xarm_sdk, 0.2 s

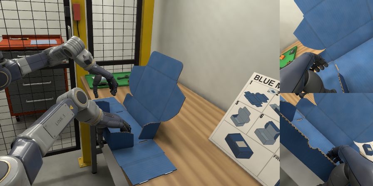R 526 -58 861, 12 4 -99, 92 38 12, 77, tips 15 1 125, 21 92 126, 4 93 125, -13 93 122, -28 93 108. L 519 159 946, 3 -11 -99, -97 -24 0, 63, tips 15 -7 124, 21 -85 126, 4 -85 126, -13 -85 122, -27 -87 109. Base. Camera 453 -671 1321, 24 88 -40, 97 -24 6
right.set_servo_cartesian([526.2, -57.8, 861.4, 173.0, 0.4, 112.4])
right.set_gripper_position(678)
right.move_thumb(14.6, 1.0, 125.0)
right.move_index(21.4, 92.0, 125.7)
right.move_middle(3.9, 93.3, 125.1)
right.move_ring(-12.6, 92.7, 121.6)
right.move_little(-28.2, 93.5, 107.7)
left.set_servo_cartesian([519.5, 159.2, 945.8, -179.7, -6.4, -76.1])
left.set_gripper_position(554)
left.move_thumb(14.7, -7.2, 124.4)
left.move_index(21.0, -84.9, 125.6)
left.move_middle(3.9, -84.7, 125.5)
left.move_ring(-13.0, -85.1, 121.8)
left.move_little(-27.3, -87.4, 109.1)
base.move(0.0, 0.0, 0.0)

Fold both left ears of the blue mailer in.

right.set_servo_cartesian([525.2, -59.0, 847.5, 176.1, 0.0, 112.3])
right.set_gripper_position(635)
right.move_thumb(15.6, 7.5, 125.0)
right.move_index(20.9, 90.0, 125.7)
right.move_middle(3.9, 92.2, 125.6)
right.move_ring(-12.6, 87.7, 121.6)
right.move_little(-27.2, 89.5, 108.7)
left.set_servo_cartesian([508.4, 205.5, 944.8, -179.8, -4.5, -76.1])
left.set_gripper_position(552)
left.move_thumb(14.5, -7.9, 124.4)
left.move_index(20.9, -84.6, 125.6)
left.move_middle(3.9, -84.9, 125.5)
left.move_ring(-12.9, -84.5, 121.8)
left.move_little(-27.2, -86.9, 109.1)
